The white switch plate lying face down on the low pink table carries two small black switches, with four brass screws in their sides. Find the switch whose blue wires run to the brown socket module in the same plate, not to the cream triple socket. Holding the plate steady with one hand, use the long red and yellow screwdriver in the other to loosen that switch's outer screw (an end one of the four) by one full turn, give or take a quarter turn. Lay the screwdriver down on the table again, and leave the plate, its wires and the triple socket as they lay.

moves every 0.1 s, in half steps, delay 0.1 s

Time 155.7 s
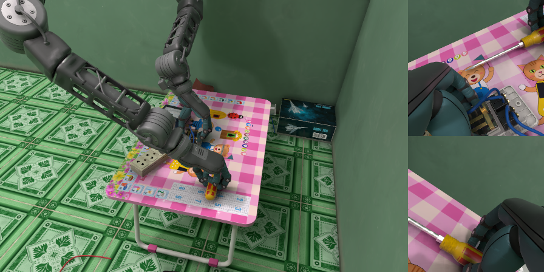C538 R507652397517599502597484482022t515528625i524565625m506565625r490543556e404557416 L492650446480596482403484519039t515481624i521427625m504428624r488429621e488567544

Rt500496500i500505500m500504500 Lt500507500m500489501r500488501
Rt500491499i500510500m500509499r500499503 Lt500503500i500497500m500488502r500487501
Rt500492500i500507501m500507500r500498506 Lt500499500m500489502r499488502
Rt500495500i500503500r500497507 Lm500490502r499489502
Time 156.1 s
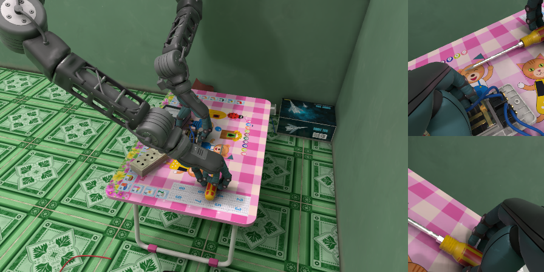C538 R507652397517599502597484482032t515523625i524571625m506570625r490543556e404557416 L491650446480596482403484519052t515488624i521420625m504422624r488423620e488567544

R502500499t500499500m500501500r500498506 Lm499491502r499490502
Rt500501500r500499504 Lm499493502
Lm499495502
Lr499497500
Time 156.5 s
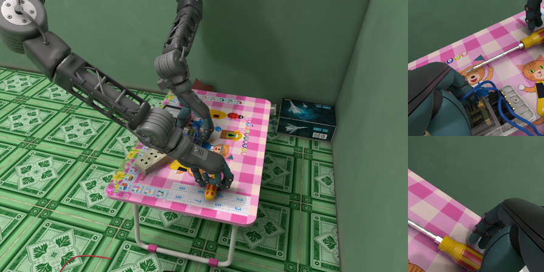C538 R507652396517599502597484482040t515519624i524574625m506575625r490540565e404557416 L491650445481597482403484519053t515486624i521420625m504416625r487413622e488567544

Rr500500501 Lm499497502r500506500
Lr500508499
Lm499498502
R496490501 L498500507r501505499
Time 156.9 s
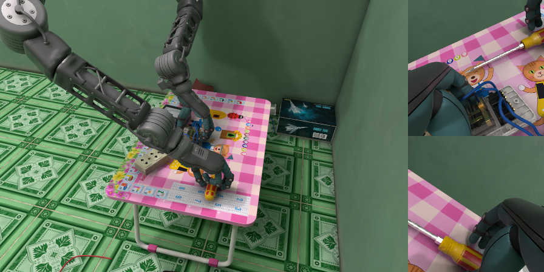C538 R507652397517599502597484482040t515519624i524574625m506575625r490540566e404557416 L492650445481597482403484519053t515486624i521420625m504417625r487416622e488567544

R494476502 L496484507r501502500
R491456498 L497460511t501495500i500503500m500502500r500501500
R487440497 L499436513t501487499i500507500m501506498
R481428493 L503426518t502479497i500512499m501509498e542498532
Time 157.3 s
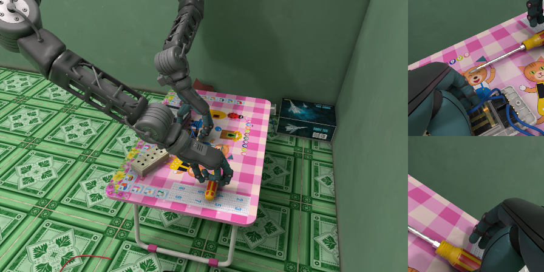C538 R506645396517599502597484482040t515519624i524574625m506575625r490540566e398554414 L491644447480596482403483519050t515484624i521422625m504416626r488420621e492568548

R475428492 L501428525t500505500i500497500m500503499e542496532
R471432492 L499432534e543496534
R469436492 L496436538t499514502e545492533
R473448493 L498450536e535492528
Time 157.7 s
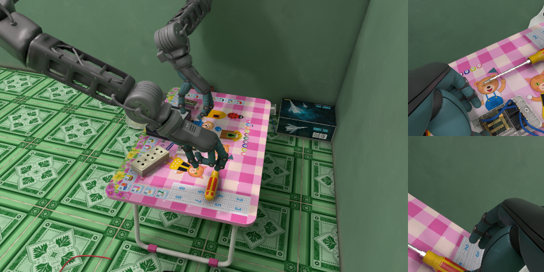C538 R501632395517599502597484482040t515519624i524574625m506575625r490540566e391547410 L491631452480596482403483519043t516480624i521423625m504422625r487420621e499567554

R479462493 L499466527
R488480495 L500482515
L499492504
hold
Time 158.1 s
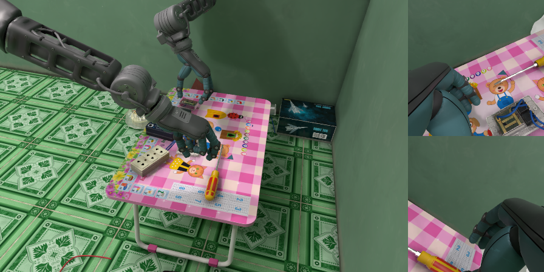C538 R497623393517599502597484482040t515519624i524574625m506575625r490540566e385540408 L491623458480596482403483519050t515486625i521421625m504421625r487420621e504566559

hold
L500502500
R500500500
hold
L498502501
hold
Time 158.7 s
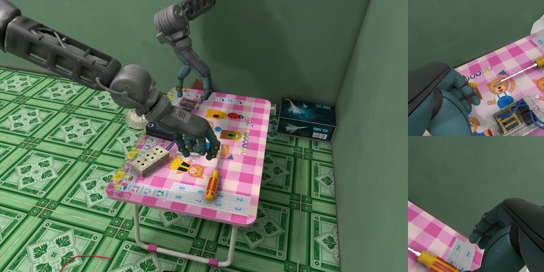C538 R497623393517599502597484482040t515519624i524574625m506575625r490540566e385540408 L491623458480596482403483519050t515486625i521421625m504421625r487420621e504566559

hold
hold
hold
hold
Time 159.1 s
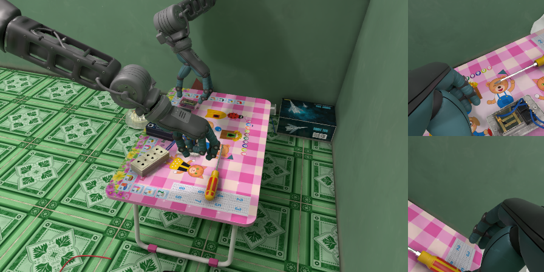C538 R497623393517599502597484482040t515519624i524574625m506575625r490540566e385540408 L490623458480596482403483519050t515486625i521421625m504421625r487420621e504566559

hold
hold
hold
hold
